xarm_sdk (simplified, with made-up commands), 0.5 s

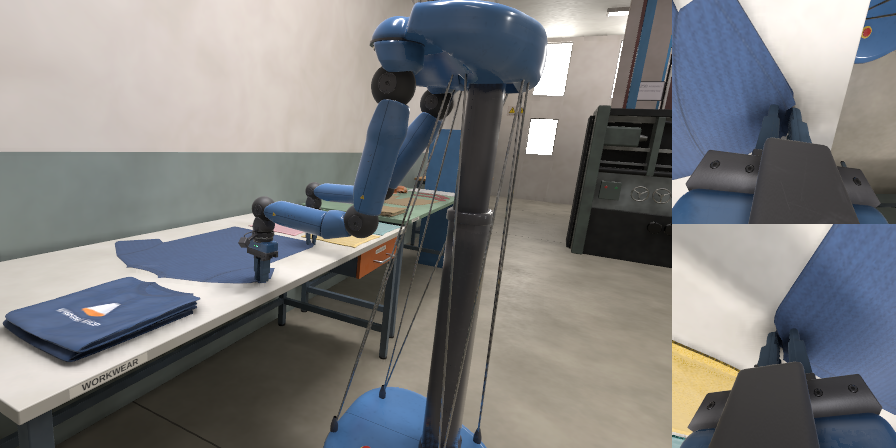R 575 -255 814, 1 1 -100, 71 70 1, 16. L 456 242 814, 1 0 -100, -98 21 -1, 16. Base. Camera -322 1260 1266, 45 -87 -20, -88 -47 7
right.set_servo_cartesian([574.5, -254.6, 814.4, 179.5, 0.0, 134.6])
right.set_gripper_position(143)
left.set_servo_cartesian([455.5, 242.4, 814.5, -179.7, 0.1, -102.4])
left.set_gripper_position(147)
base.move(0.0, 0.0, 0.0)

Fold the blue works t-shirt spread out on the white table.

right.set_servo_cartesian([580.2, -248.5, 810.1, 179.7, 0.0, 134.6])
right.set_gripper_position(0)
left.set_servo_cartesian([464.9, 240.7, 811.2, -179.7, 0.2, -102.4])
left.set_gripper_position(0)
base.move(0.1, 0.1, 0.0)
